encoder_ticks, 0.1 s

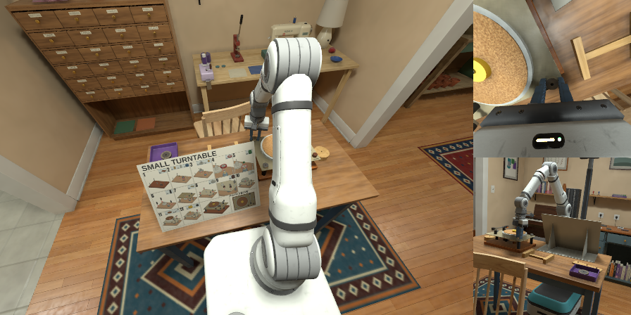R joints 7 38 100 0 42 -169, 607 -71 909, 0 0 -100, 32 95 0, 24. Torso joints 518. Base. Head -11 51. Camera -2 136 1546, 61 -11 -78, -18 -98 0
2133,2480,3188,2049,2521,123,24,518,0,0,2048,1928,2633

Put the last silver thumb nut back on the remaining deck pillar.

2133,2485,3188,2049,2516,200,0,518,0,0,2048,1928,2634
